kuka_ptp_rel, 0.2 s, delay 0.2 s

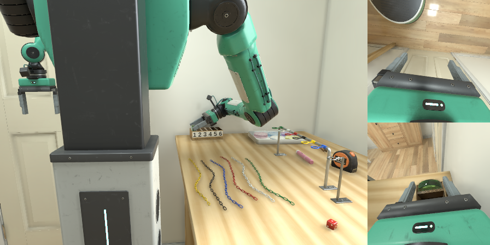R joints 31 28 -25 65 -82 87 -93, 618 -205 66, -11 88 -47, 99 12 0, 74. L joints 120 -15 138 142 101 44 61, 315 388 202, 0 0 -100, 0 100 0, 110. Torso joints 719. Base. Camera -571 -141 333, 98 -1 -20, -1 -100 -1

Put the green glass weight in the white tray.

R: PTP_REL {A1 0.05, A2 -0.03, A3 0.01, A4 -0.18, A5 0.08, A6 0.09, A7 -0.11}
R: GRIP(33.6)
